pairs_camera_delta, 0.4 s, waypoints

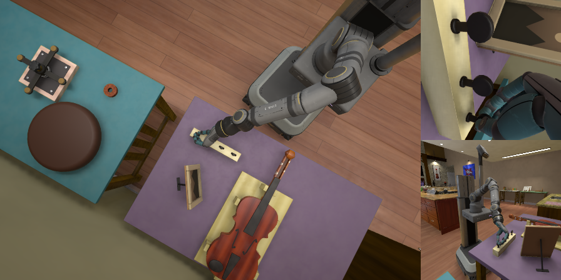R -46 -20 1053, -62 -27 73, -47 88 -7, 0, tips 14 33 104, 17 47 104, 1 45 105. Base. Camera 1108, 0 -8 -100

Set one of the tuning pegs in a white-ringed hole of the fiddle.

position x=+4 y=-2 z=-44 rotation rx=-0.2 ry=+1.0 rz=+0.2 grip=-1 thumb thumb_x=+5 thumb_y=+33 thumb_z=-20 index index_x=-1 index_y=-22 index_z=-12 middle middle_x=+3 middle_y=-11 middle_z=-7 | base forward=+0 left=+0 turn_left=+0.0
